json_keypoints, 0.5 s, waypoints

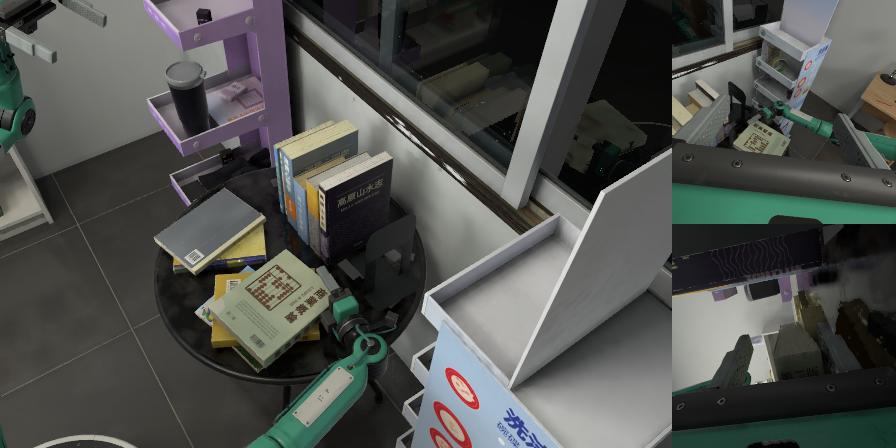R 767 -8 66, 12 99 -5, -1 -5 -100, 69. L 494 253 635, 52 -78 -34, -82 -57 6, 110. Camera 373 -647 1118, 37 55 -75, 83 -56 -1
{"right": {"points": [752.0, -126.5, 72.2, 767.0, -5.3, 110.4, 766.3, -9.8, 21.6]}, "left": {"points": [430.9, 346.7, 675.3, 440.8, 215.7, 638.3, 546.9, 290.3, 630.7]}}

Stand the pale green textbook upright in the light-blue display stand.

{"right": {"points": [751.8, -125.9, 72.0, 766.8, -5.6, 92.3, 766.3, -8.4, 38.9]}, "left": {"points": [430.7, 346.5, 675.4, 440.6, 215.6, 638.3, 546.8, 290.1, 630.9]}}
